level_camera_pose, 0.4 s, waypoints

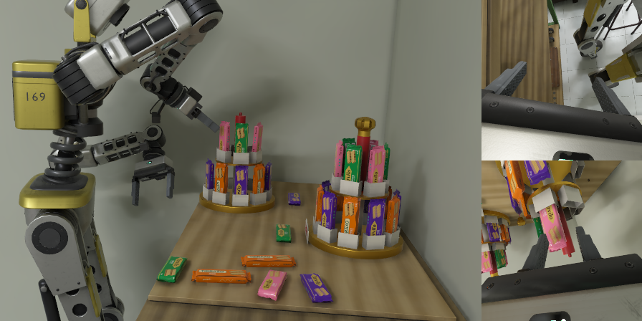R -74 200 1430, 72 61 32, -33 -10 94, 46. L -247 434 1479, 7 78 -62, -89 32 31, 110. Base. Camera 1292, 1 20 98, 100 -4 0
R482550608572561532467490594046 L438609620507578438411532531110 B500500500

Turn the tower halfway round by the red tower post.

R492528612541589522486482597046
